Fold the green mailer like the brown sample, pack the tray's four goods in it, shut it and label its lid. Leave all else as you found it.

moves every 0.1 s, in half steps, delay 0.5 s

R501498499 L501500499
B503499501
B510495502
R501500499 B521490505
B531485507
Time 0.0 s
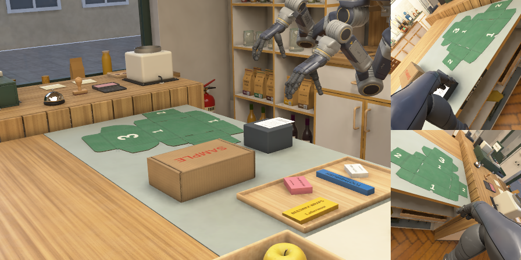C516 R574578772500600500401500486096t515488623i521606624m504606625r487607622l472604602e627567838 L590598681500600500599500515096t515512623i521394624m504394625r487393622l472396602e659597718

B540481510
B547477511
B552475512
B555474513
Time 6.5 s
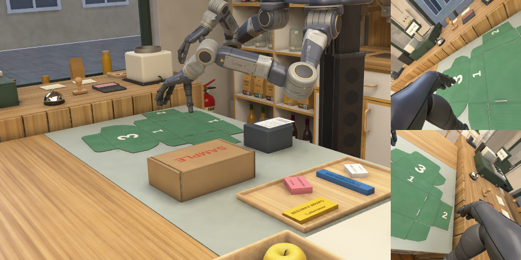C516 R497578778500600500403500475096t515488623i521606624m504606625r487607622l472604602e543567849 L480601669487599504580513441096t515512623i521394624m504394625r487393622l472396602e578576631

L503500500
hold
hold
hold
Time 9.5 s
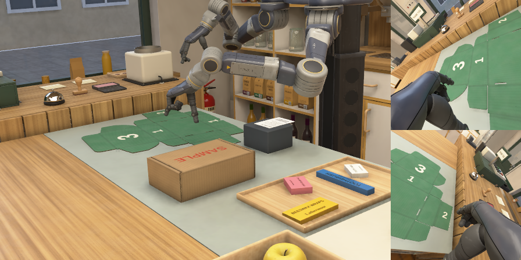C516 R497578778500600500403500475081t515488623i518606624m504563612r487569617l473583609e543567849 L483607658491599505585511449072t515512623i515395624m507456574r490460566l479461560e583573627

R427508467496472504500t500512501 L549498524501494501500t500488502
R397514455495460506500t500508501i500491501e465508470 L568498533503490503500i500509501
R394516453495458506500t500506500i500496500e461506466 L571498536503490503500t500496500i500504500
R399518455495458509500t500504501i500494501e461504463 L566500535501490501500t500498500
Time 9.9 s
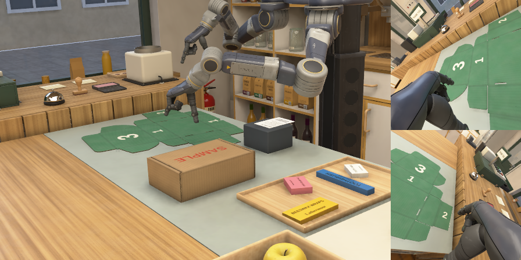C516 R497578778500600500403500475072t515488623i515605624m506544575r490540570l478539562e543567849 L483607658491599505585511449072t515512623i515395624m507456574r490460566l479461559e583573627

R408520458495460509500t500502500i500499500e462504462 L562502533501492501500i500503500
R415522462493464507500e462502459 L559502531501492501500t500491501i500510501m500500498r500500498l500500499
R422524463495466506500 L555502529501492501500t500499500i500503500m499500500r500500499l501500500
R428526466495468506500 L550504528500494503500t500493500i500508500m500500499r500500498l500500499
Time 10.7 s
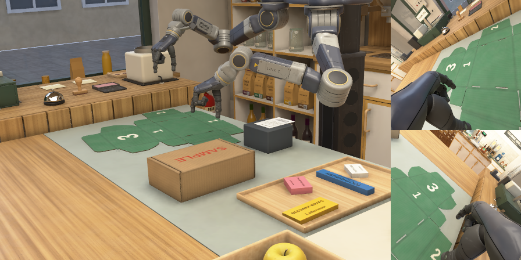C516 R463585762496600493426493433053t515500625i516592625m506544574r490540566l479539560e530568837 L505607670487599506590514459052t515499625i516409626m507456574r490460566l479461559e603583628

R461532477496480504500 L529506519501496501500
R467534480497482503500 L525508518
R473536483499484504500 L520510516500498500500
R477536484499486504500 L515510514500498500500
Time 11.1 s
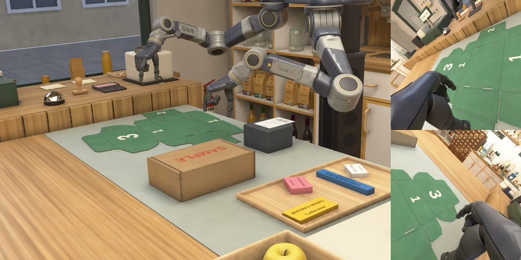C516 R448591755495599488444488418054t515500624i515593625m506544574r490540566l479539560e522568827 L514608676485599506592516464050t515498625i515409625m506456574r490460565l478461559e612587631

R482538484497490503500 L510510512
R488538486499492501500 L505512510
R494540489500494503500 L502516507
R498540490 L499522507
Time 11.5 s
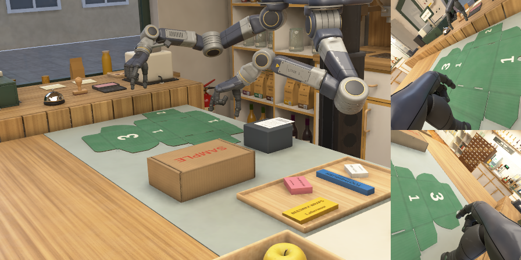C516 R438599749495599485459485410054t515500624i515593625m506544574r490540566l479539560e516568816 L520610680484598506593517467053t515500625i515407625m506456574r490460566l478461560e618591635

R504544493500500500500e501510487 L496530507
R514548494e504516496 L490536505
R521550495 L487538502
R518540498 L489530500
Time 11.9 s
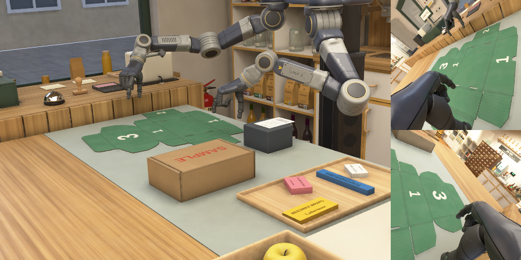C516 R434608746495599484467483407054t515500624i515593625m506544574r490540566l479539560e514568807 L522612683484598506593517468053t515500625i515407625m506456574r490460566l478461560e620593637

L496514502
R503500500
hold
R503498500
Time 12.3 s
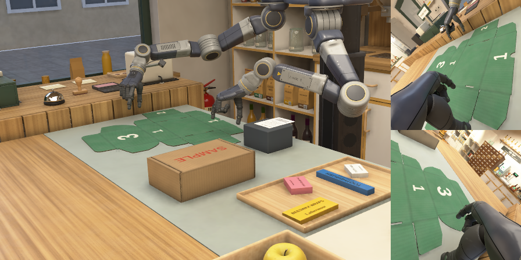C516 R435618744495599484468483407054t515500624i515593625m506544574r490540566l479539560e514571805 L521619684484599506593517468053t515500625i515407625m506456574r490460566l478461560e621595640

hold
R504498501
hold
R504498501
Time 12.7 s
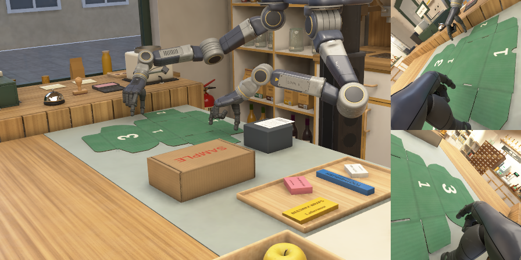C516 R436623743494598484468483407054t515500624i515593625m506544574r490540566l479539560e516574805 L519623684484599506593517468053t515500625i515407625m506456574r490460566l478461560e620596641

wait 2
R504516501 L497518500
R506532500 L494532500
R513526495 L489524503
R521508495 L485510505
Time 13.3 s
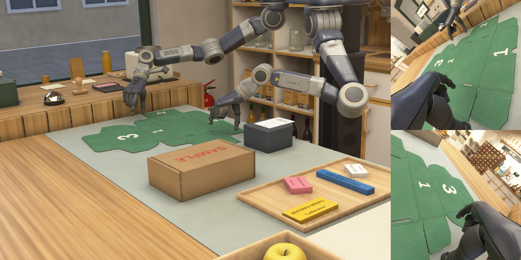C516 R437623743494598484468483407054t515500624i515593625m506544574r490540566l479539560e516574806 L519623684484599506593517468053t515500625i515407625m506456574r490460566l478461560e620596641

R528500502500506500500 L487502493500506500500
R534498507500514500500 L491500478500514500500
R540500510500518500500 L493500466501518501500t499498500
R543500510500520500500e540528548 L496500461500520503500
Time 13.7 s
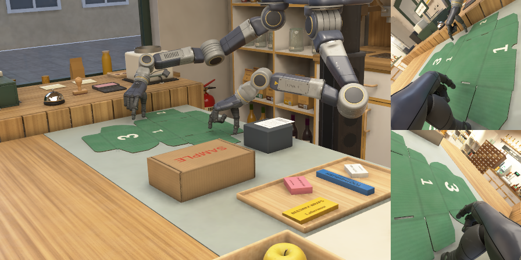C516 R438627743495599484468483407054t515500624i515593625m506544574r490540566l479539560e517576805 L518627684484599505593517468053t515500625i515407625m506456574r490460566l478461560e621597641

R544500508500520500500 L494500462499520501500t498498500
R537498507500516500500 L495498468500516500500
R521496506499510499500t502500500 L504486479501510501500t498499500
R507494504t502500500 L512474487t499496500i499505498
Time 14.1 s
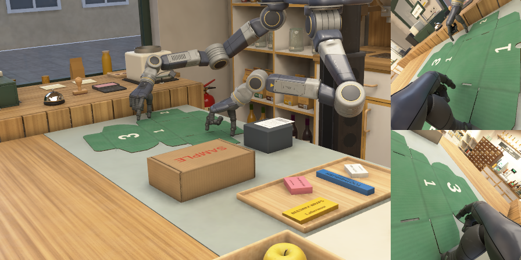C516 R444628744493599484462483409053t514500624i515593625m506544574r490540566l479539560e522581811 L515628681485599507591517462055t516501624i515407625m506456574r490460566l478461560e617595639

R502490504 L508476491t501493495i500513485
R499490504 L498484490t501489488i501514482
R496490504 L484490488499500499500t502488485i501507489
R496490504t499500500 L471494484t500491496i500503502m500500499r500500499l501500499
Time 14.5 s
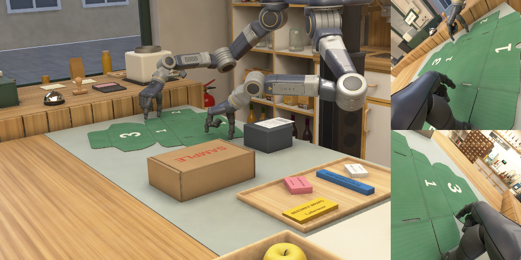C516 R452628746491599485450483415053t514500624i515593625m506544574r490540566l479539560e530587820 L514627674486599509585517450053t515499624i515407625m506456574r490460566l478461560e616587631

R496490502 L458496483499500499500t500500497i500500499m500500501r500500501l501500500e454484487
R496490502t499503500i499495498 L447498481499500499500t499498498i500503498m500501500r500499500e444482486
R496490502t500508495i500487486 L434500477499500499500t500491494i501509494m500500498r500499498l500500498e432482491
R494492503t500512488i500486483 L424502476498500496500t500500495i500499498m500500501r500499500l500501500e422482496
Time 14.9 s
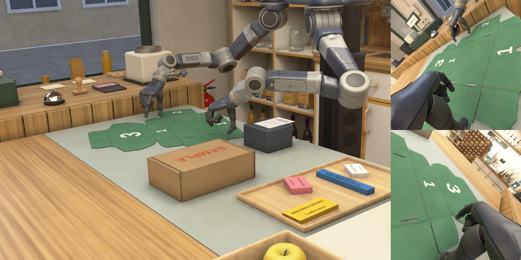C516 R452626746491599485449483416053t516500624i515593625m506544574r490540566l479539560e531587821 L514623671485598509585517450036t516489617i516422610m506456574r490460566l478461560e617585629

R493496507504500498500t501512484i501492487 L411502472t501497497i501502497m499500500r500500499l500500499e408478502
R490500510506500497500t500509496i500497501m500500499r500501499l500500499 L400504469497500497500t500505499i499494500m500500502r500501501l500500501e400478510
R488502513507500496500t499500497i500500498m500499500r500501500l500501500 L386506467497498497500t500503499e388474524
R486502517507500496500t499502498i500497498l500500499 L386506470497498497500e385470535
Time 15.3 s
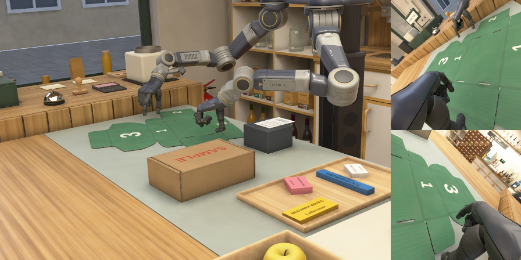C516 R450624747491599485449483415050t515502624i515590624m506544574r490540566l479539560e530585820 L504622667487599508585515449030t516484611i516423609m506457574r490460566l479461560e608581626

Rt501509494i502491494m500500498r500500498l500500498 L430502481
Rt501500495i500501498m500500501r500499500l500499500 L479500494
R504496501501500501500t501498497m500500501l500500501
Rr500500501 L506498500499500501500
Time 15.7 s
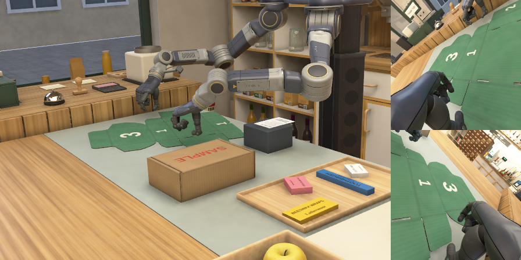C516 R448624748493599488449486415030t515516613i515578612m506544574r490540566l479539559e528583820 L483623660490599507585512449027t516482608i516424607m506456574r490460565l479461559e588577627

R501504499 L503504500
R500528494500498500500 L502528507
R498550490 L503548514500498500500
R501544493500498500500 L503544511
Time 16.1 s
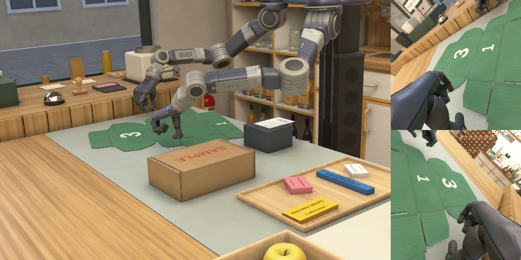C516 R446624750495599491449489415025t516519608i516574607m506543573r490540565l478539558e526581819 L470624657491599506586510449030t516484607i516422608m506456575r490460566l479461559e573573632

R503526497 L503528506
R503510500 L503510503
hold
hold
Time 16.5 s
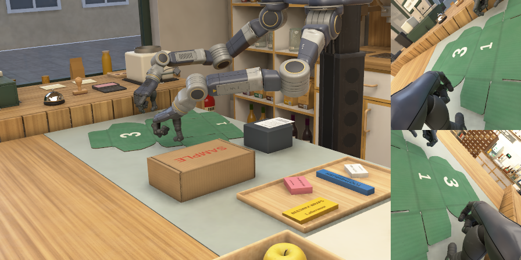C516 R446628749495599491450490414030t516516607i516578607m506543574r490540566l478539560e526582818 L470628658491599506586510449030t516484607i516422608m506456575r490460566l479461559e573574632

hold
hold
R503498494 L502502507
R505498489 L499502513
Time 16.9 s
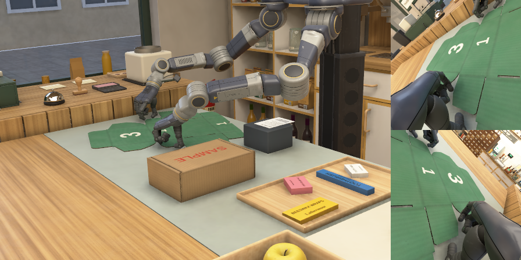C516 R446634749495599491450490414030t516516607i516578607m506543574r490540566l478539560e526584816 L470633658491599505586510450030t515484607i516422608m506456575r490460566l479461559e573577634

R505498486 L498502517
R505496486 L498500517t501501501
R504486490 L499490513
R504474493 L499478510t503500500
R504460490t503502499e489482506 L499462513t504499499e495480490
R508452483e486478503 L499450521t505498499
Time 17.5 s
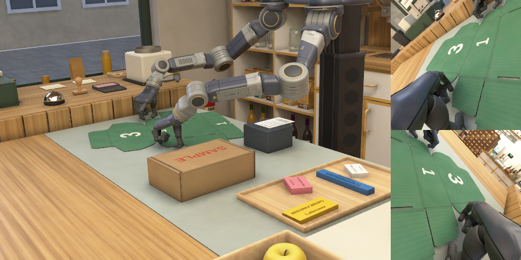C516 R446634747495599491450490414030t516516607i516578607m506543574r490540566l478539560e526584815 L470633659491599505586510450030t515484607i516422608m506456575r490460566l479461559e572577635

R514442464t504502499e481478496 L494440538t505498499
R518440446e478476488 L489440556t505497499
R523454428499500499500t505502499 L484452576t506497499
R524474419 L480474588t506498499
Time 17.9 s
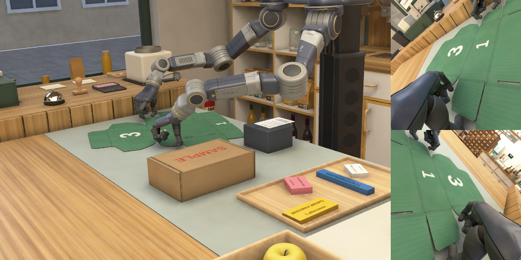C516 R446631746494599491450490414031t514514608i516578607m506543574r490540566l478539560e526584815 L469631661491600505586510450032t513486608i516422608m506456575r490460566l479461559e572576635

R524500416t504499500 L479502593t505499499
R522522424 L481526581500498500500e464502532
R515550454 L492554550e480516528
R508568483t500497500 L499564518t500502500e496530521
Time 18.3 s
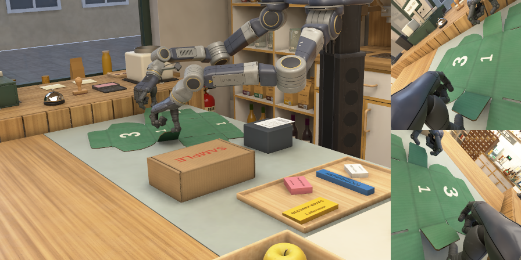C516 R448619740494599491450490414029t514516607i516578607m506543574r490540566l478539560e522579816 L468619666491599505586510450031t514485607i516422608m506456575r490460566l479461559e569570632

R504562498t499498500 L504560501t499502500e503532517
R502538507 L505538494t498502500
R498476520t498498500 L508476483t497502500
R494418536e488470530 L512416467
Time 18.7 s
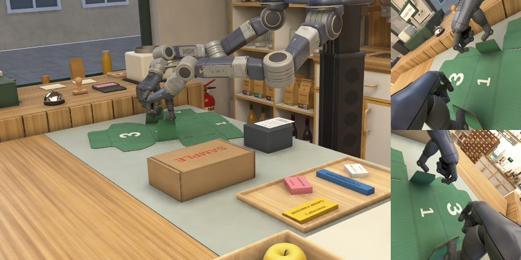C516 R453617723495599491450490414028t518518606i516578607m506543574r490540566l478539560e518577808 L463617684492600505586510450028t519482606i516422608m506456575r490460566l479461559e561568638

R495402558t499499500e490464546 L524402448t498501500
R504422575t499500500e503476552 L540422436
R533458585t499501500e530504564 L572456441
R567486590e558528576 L600486454e590508450
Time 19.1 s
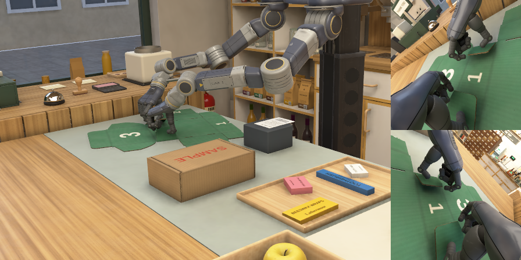C516 R453629721495599491450490414030t518516607i516578607m506543574r490540566l478539560e521582805 L463630686491599505586510450030t519483607i516422608m506456575r490460566l479461559e561573641

R593502585e577540575 L622500472e606516457
R609506577e591544566 L631504489e612522468
R614518566e601550550 L629518503e611528484
R614534554e607552535 L622532510e610532496
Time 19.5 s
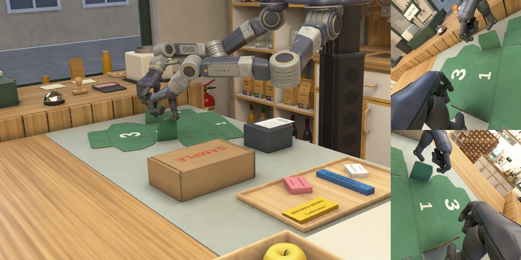C516 R452612733494599491450489414031t516515607i516578607m506543574r490540566l478539560e521577815 L468612675491599505586511451031t516485607i516422608m506456575r490460566l479461559e567567632

R606548545 L614546513e608534511
R597560536 L602558514e601534521
R573570524 L575570513e577532526
R546572513 L546572510
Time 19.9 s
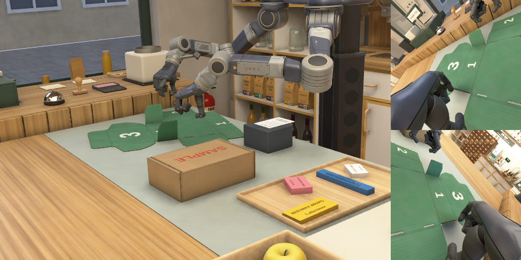C516 R470611751494599490450489414030t515516607i516578607m506543574r490540566l478539560e537585832 L493611668490599505586511451031t516485607i516422608m506456575r490460566l479461559e591570623

R521558504 L520556508
R506538497 L504536507
R503518497 L500518506
hold
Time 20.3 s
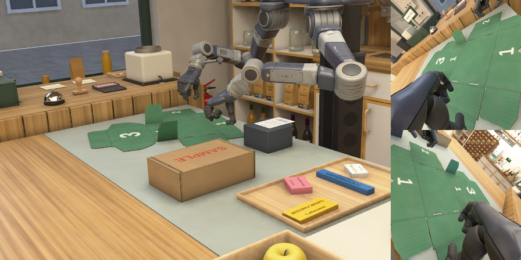C516 R493621762494599490450489414030t515516607i516578607m506543574r490540566l478539560e564597837 L518620671490599505586511451031t516485607i516422608m506456575r490460566l479461559e616578625

R503500500
hold
Rt501500500
hold
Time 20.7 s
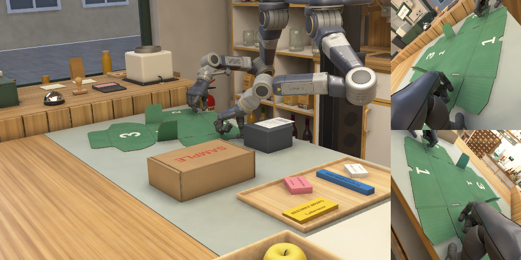C516 R499633763495599491450489414030t516516607i516578607m506543574r490540566l478539560e575601834 L524633672491599505586510450031t516485607i516422608m506456575r490460566l479461559e622583629

R503500497 L500500503
R503500491 L499500510t501500500
R502500486 L496500516
R501500484500500500500 L495500517
R501492490 L496494513
